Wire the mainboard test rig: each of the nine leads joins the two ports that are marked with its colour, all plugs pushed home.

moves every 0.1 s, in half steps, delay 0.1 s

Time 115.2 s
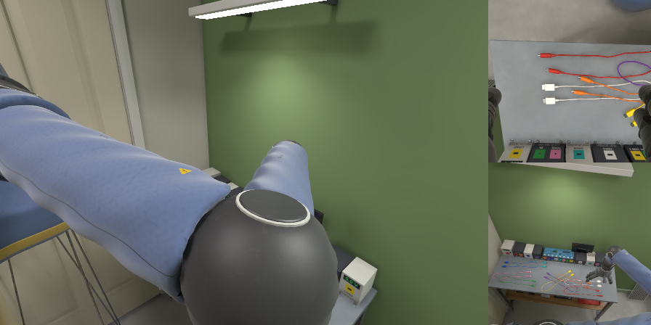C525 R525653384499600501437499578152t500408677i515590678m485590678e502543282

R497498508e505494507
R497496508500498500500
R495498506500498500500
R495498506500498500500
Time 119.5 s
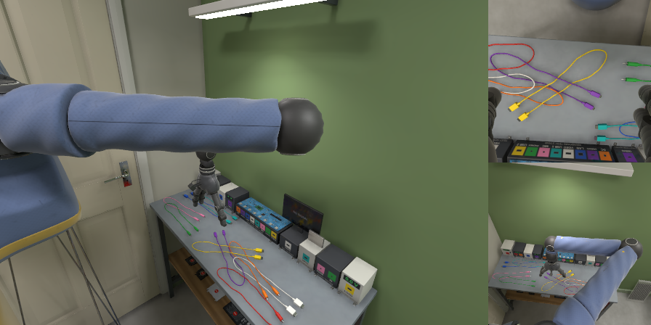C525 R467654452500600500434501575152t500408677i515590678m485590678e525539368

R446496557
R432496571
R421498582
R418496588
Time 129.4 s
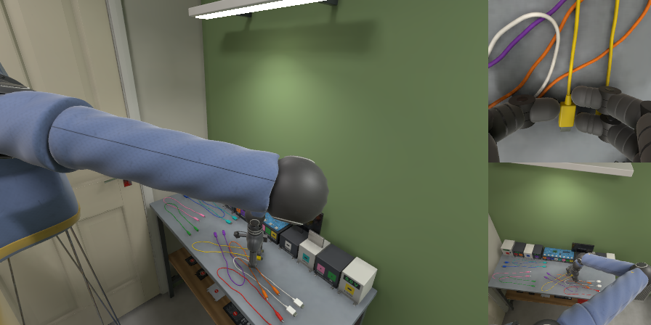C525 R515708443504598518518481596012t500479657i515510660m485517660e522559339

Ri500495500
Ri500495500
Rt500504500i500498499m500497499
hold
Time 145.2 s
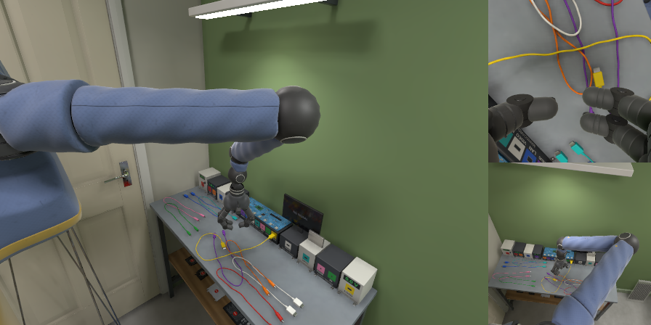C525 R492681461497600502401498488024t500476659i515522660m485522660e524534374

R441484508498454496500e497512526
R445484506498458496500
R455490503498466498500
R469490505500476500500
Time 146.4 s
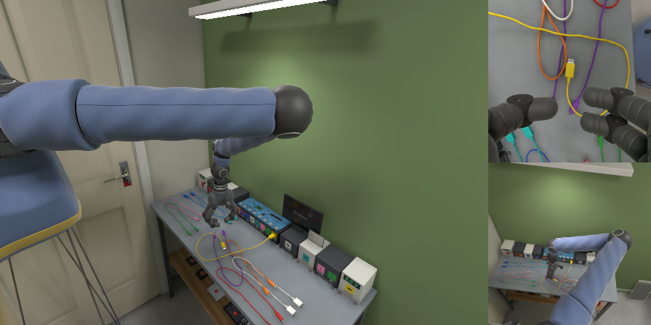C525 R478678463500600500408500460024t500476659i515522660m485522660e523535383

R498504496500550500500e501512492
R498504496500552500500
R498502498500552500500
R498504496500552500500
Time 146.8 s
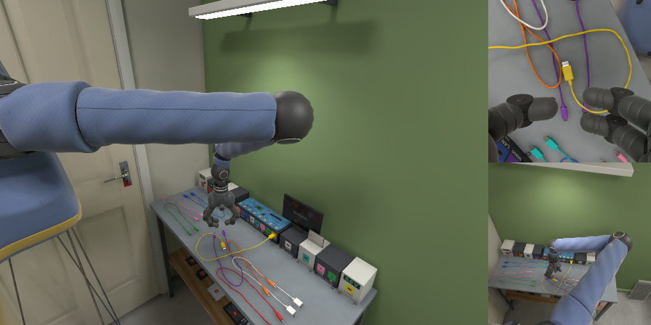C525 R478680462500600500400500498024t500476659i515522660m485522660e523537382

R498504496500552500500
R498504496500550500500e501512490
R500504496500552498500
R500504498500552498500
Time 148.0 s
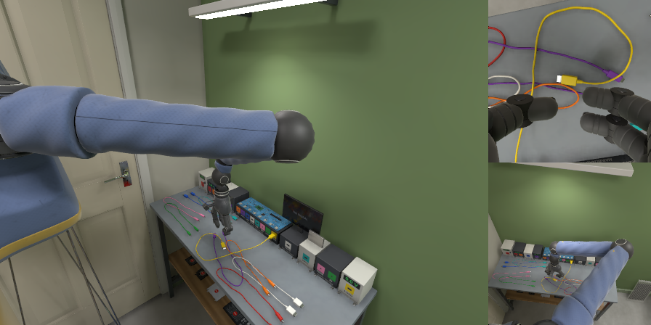C525 R480684460500600500460500592024t500476659i515522660m485522660e523547376

R498504498500552500500
R498504498500552500500
R498504496500552500500
R500502496500552500500e499512490
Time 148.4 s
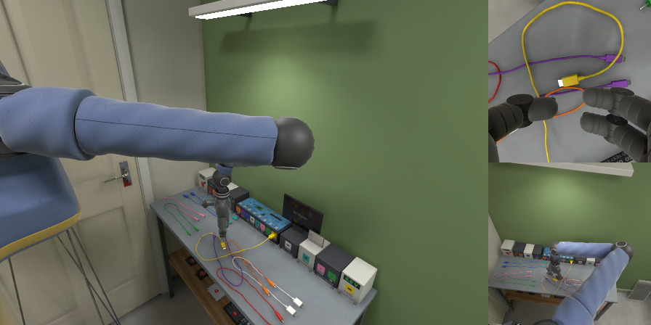C525 R480686459500600500499500600024t500476659i515522660m485522660e523550374

R500504496500552500500
R498504496500552500500
R498504496500552500500e499512492
R498502498500552498500
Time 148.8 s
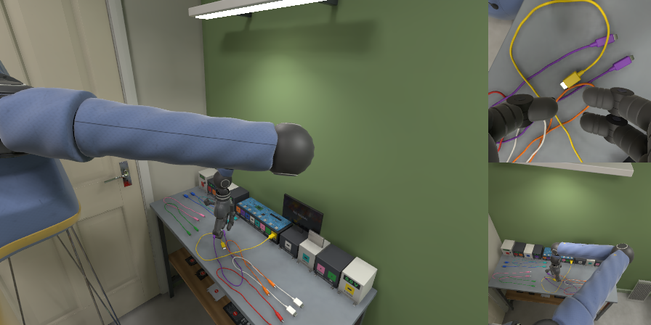C525 R481687458500600500538500593024t500476659i515522660m485522660e523553372

R498504498500550498500
R498504496500550500500
R500504496500550500500
R500502496500546500500e499510492
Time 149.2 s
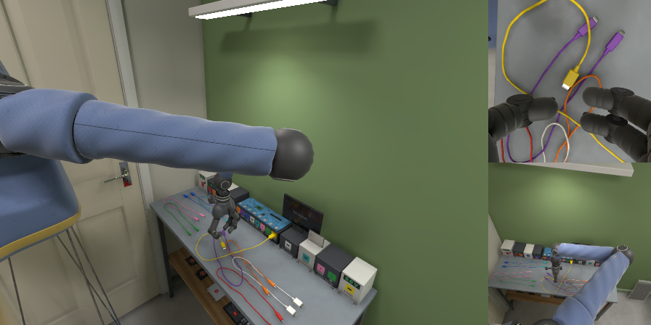C525 R481689458500600500570500571024t500476659i515522660m485522660e523556371

R498502498500536500500
R498500500500526500500
R498500500500514500500
R498498498
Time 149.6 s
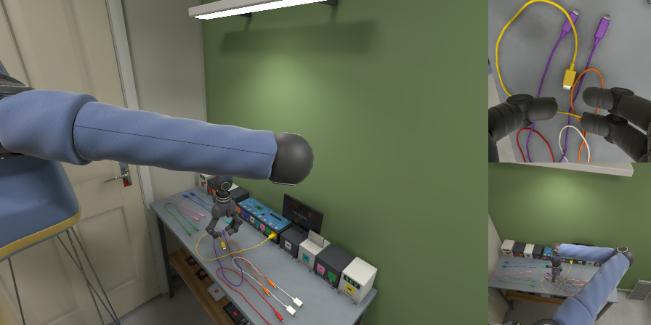C525 R481689458500600500585500552024t500476659i515522660m485522660e523558370

hold
hold
R496504504502500496500
R491514509505500492500
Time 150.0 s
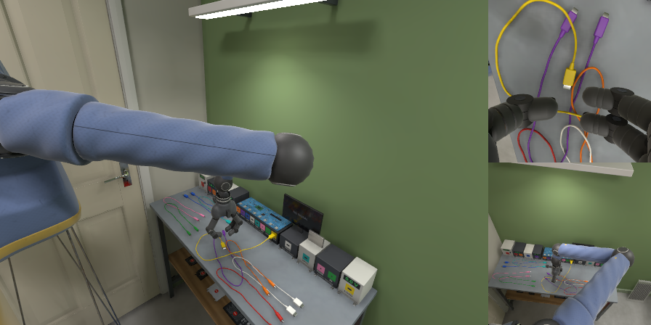C525 R481690457500600500586500551024t500476659i515522660m485522660e523558369

R489526513507500487500
R486534515510500483500e494524516
R484538514510500483500e494526516
R486538515510500485500e493530513
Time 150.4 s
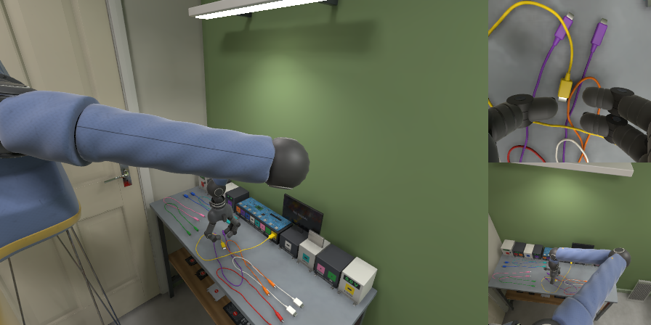C525 R480696460510599505585489551024t500476659i515522660m485522660e522562372

R489538511509500487500e493530507
R491536507507500491500
R496530504
R496526500
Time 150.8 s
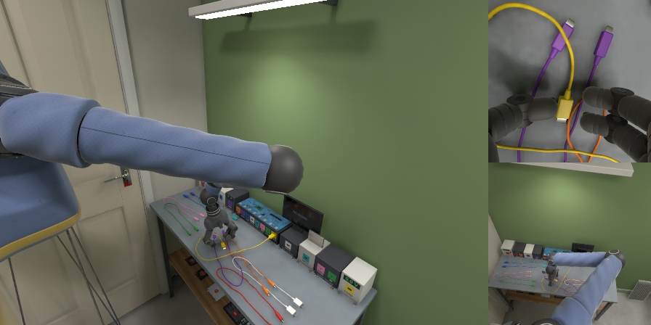C525 R478705463518598510584479550024t500476659i515522660m485522660e520568376

R496518500
R498512500
R498508502t500504501i500496500m500496500
Rt500504501i500495500m500495500
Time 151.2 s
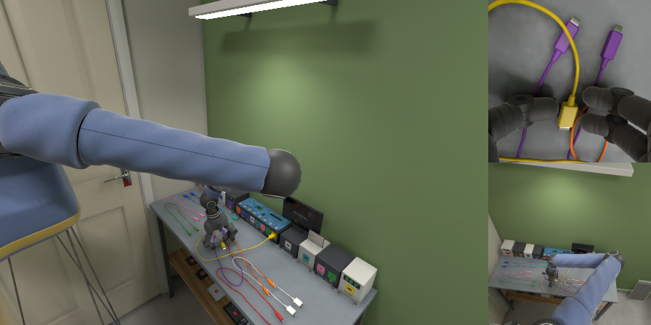C525 R478708463517598510584480550023t500477658i515522660m485522660e519570376

R500508502t500504501i500495500m500495500
Rt500504501i500495500m500495500
Ri500495500m500495500
Ri500495500m500495500
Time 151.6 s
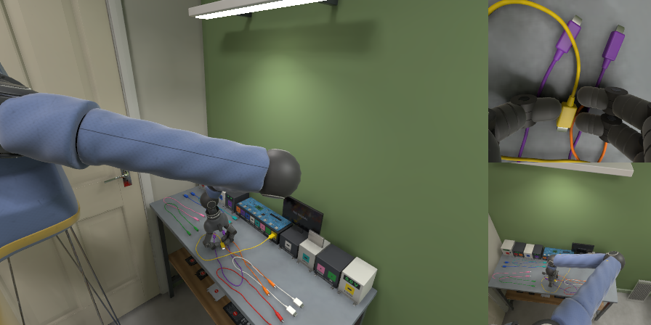C525 R478708462516598510584481551013t500480658i515516660m485516660e519571376

Rt500499501i500495500m500498500
Ri500495500m500500499
Ri500494500
Rt500499501i500494499
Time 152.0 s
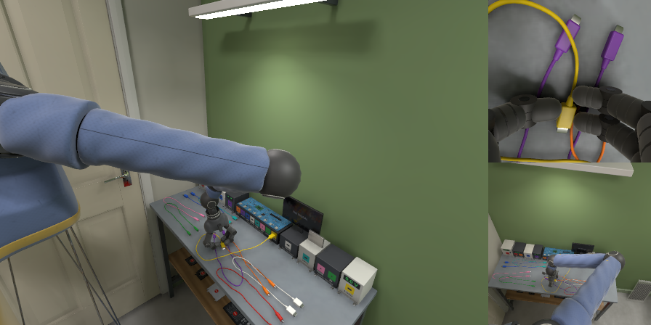C525 R478708463517598510584481551011t500480657i515511661m485515661e519571376

Ri500494499
Ri500494499
Rt500504500i500497498m500497499
Rt500512496i500492494m500490495
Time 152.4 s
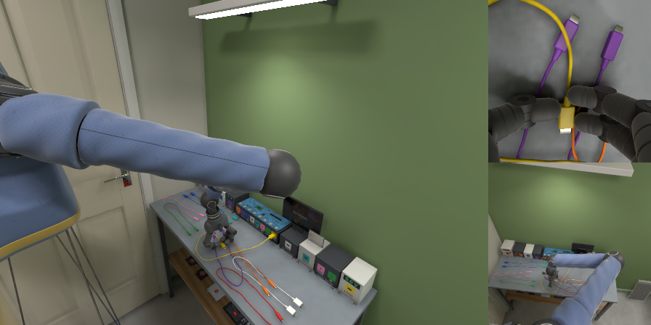C525 R478708463517598510584480550009t500480657i515506661m485516660e519571376

Rt500519491i500486490m500484492
Rt500521489i500483489m500483490
Rm500482490
Rt500521488
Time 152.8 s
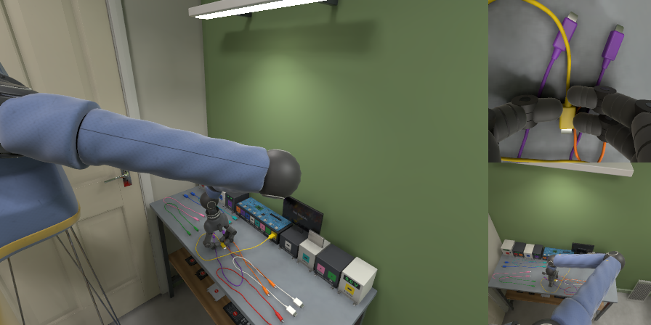C525 R478708463517598510584480550007t500481657i515506660m485515660e519571376

Ri500483489
hold
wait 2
R498498502
R497494506
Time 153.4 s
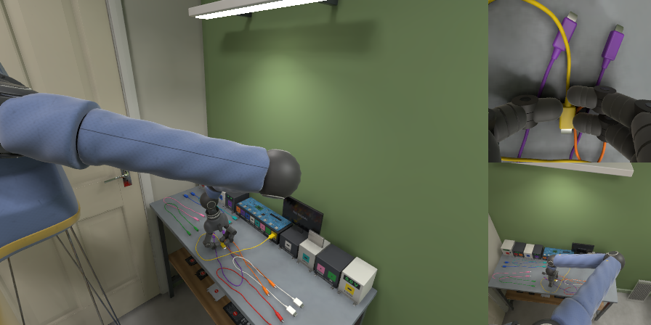C525 R478708463517598510584480550007t500481658i515506660m485514660e519571376

R490492515
R484488522t500522487i500482488m500481490e498496524
R482478522500498498500
R486466517500494498500
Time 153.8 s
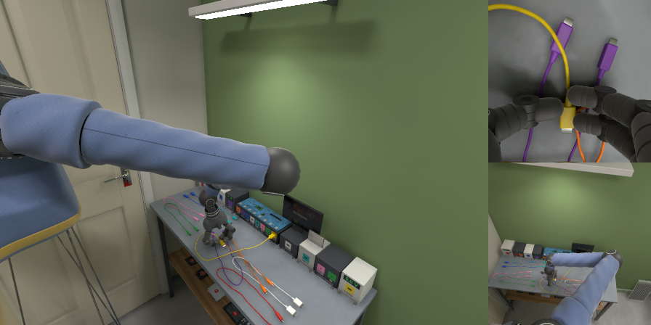C525 R476707466518598511584479550006t500482659i515507661m485515660e519570379

R491450509500486500500
R496440502500480500500
R498446498500480500500e510464483
R498460498500484500500
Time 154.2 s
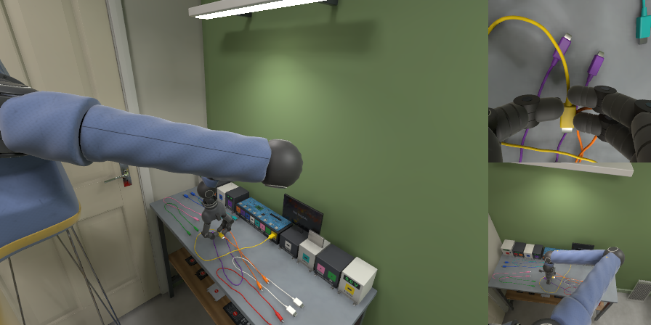C525 R475696468517598513578479559006t500482659i515507661m485515661e520565379

R496478502500490500500
R498492502
hold
hold
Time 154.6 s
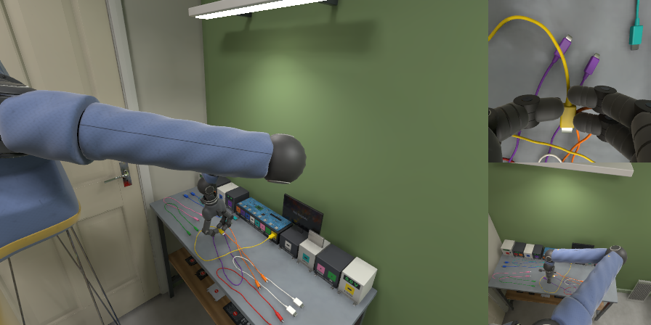C525 R475693468516598514574479564006t500482659i515507661m485515661e521561378

R498506496500508500500
R499512494500516500500
R497512494500516500500
R496508496500512498500
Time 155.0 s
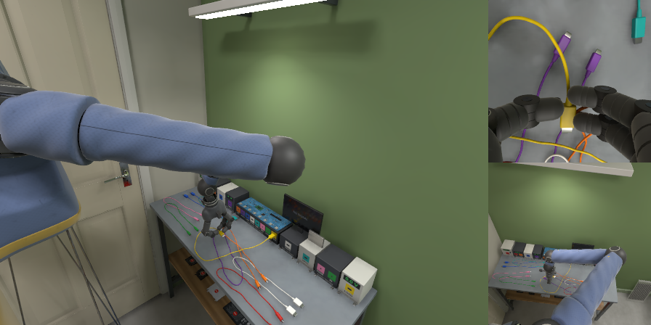C525 R475695467516598513578479558006t500482659i515507661m485515661e521563378

R498508496498508498500
R496508498498508500500e499518494
R492508501500508500500e491556475
R492508501502508500500e483586454
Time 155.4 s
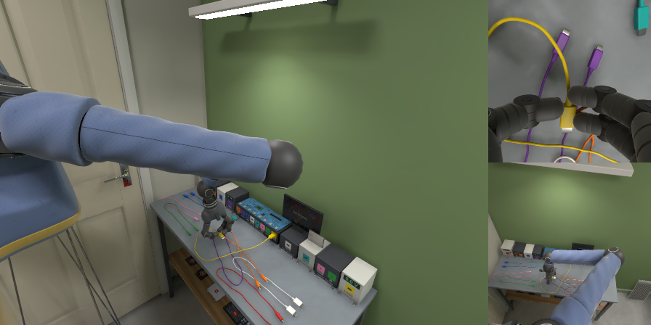C525 R475697466517598511582479553006t500482659i515507661m485515661e520566379

R499508494500510500500e476600445
R503506492500510498500e471598447
R500506496500508498500e465598454
R498506500500508498500e460596460
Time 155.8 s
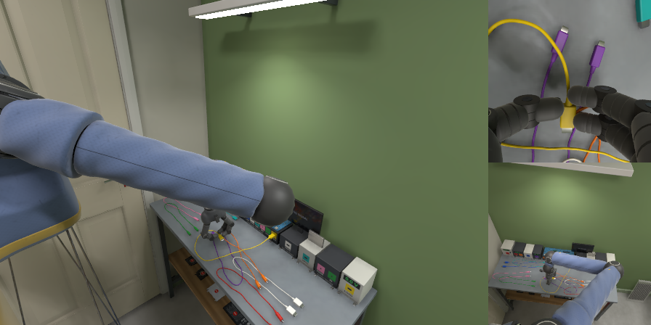C525 R475699465518598510586480547006t500482659i515507661m485515661e515585369

R501508494500508498500e460588462
R503508492500506498500e471560471
R501504494500504498500e484530482
R500502498500504498500t500522486i500480487m500480489e491518489
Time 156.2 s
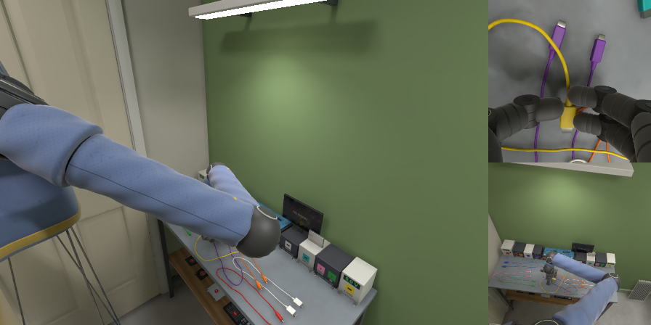C525 R476701464518598509588480543006t500482659i515507661m485515661e508603362

R498510500500506498500e489522489
R496520500500506500500e485528486
R496522500e489518489
R496522498500502500500e499502494
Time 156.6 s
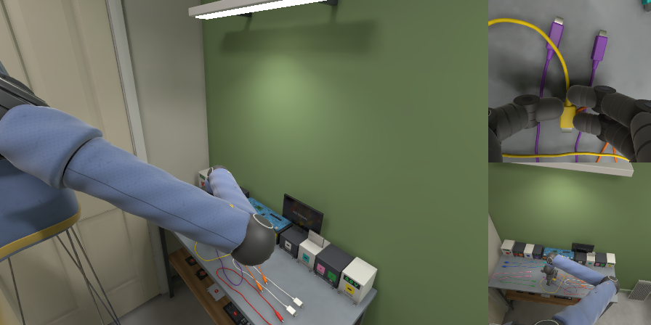C525 R476704464519598508590480540006t500482659i515507662m485515661e505607361

R498512500t500517488i500486489m500485491e504494496
Rt500503496i500505496m500500496
Rt500488500i500522499m500514499
Rt500483500i500520499m500517499
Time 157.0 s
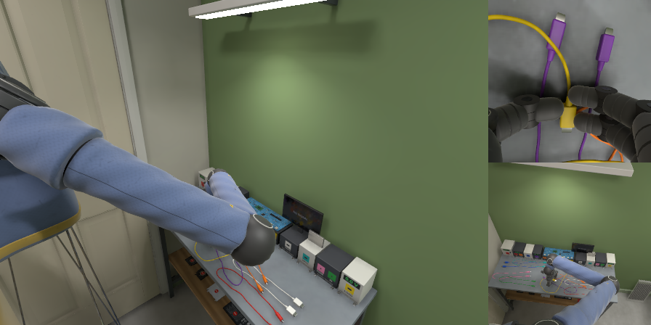C525 R476707464519598508590480539008t500482658i515510660m485517660e505608361

Rt500482501i500522500m500517500
Rt500491501i500511500m500508501
Rt500495500
Rt500497501
